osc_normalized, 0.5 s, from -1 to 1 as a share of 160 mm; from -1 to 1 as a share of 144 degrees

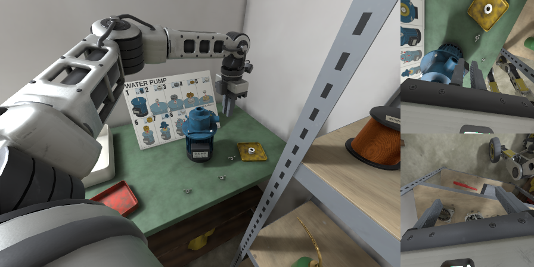R 13 -457 46, 0 0 -100, 0 100 0, 110. L 547 286 227, 0 -1 -100, -39 -92 0, 14. Base. Head 39 39. Camera 107 54 520, 60 49 -63, 63 -78 0

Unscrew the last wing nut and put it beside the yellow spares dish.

[0.000, 0.000, 0.000, 0.000, 0.000, 0.000, -1.00, -0.108, 0.812, 0.176, 0.002, 0.000, 0.087, 0.51, 0.000, 0.000, 0.000, 0.000, 0.000]
